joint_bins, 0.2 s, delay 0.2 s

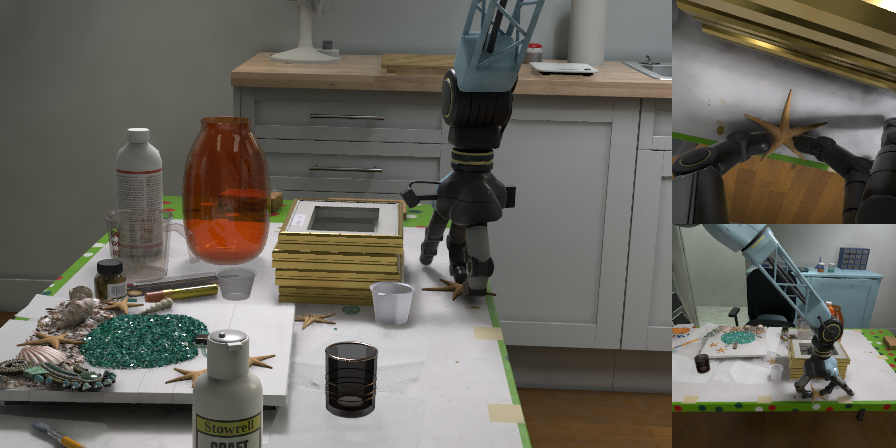R joints 9 62 -16 80 21 41 0, 805 -254 4, 1 0 -100, 84 -54 1, 26, tips 0 -27 158, 30 124 157, 0 22 160, -30 124 157. Torso joints 507. Camera -233 929 471, 72 -65 -23, -66 -75 2

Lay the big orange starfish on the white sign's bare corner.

128 126 128 129 128 129 128 19 128 130 128 128 123 132 128 127 128 128 123 132 128
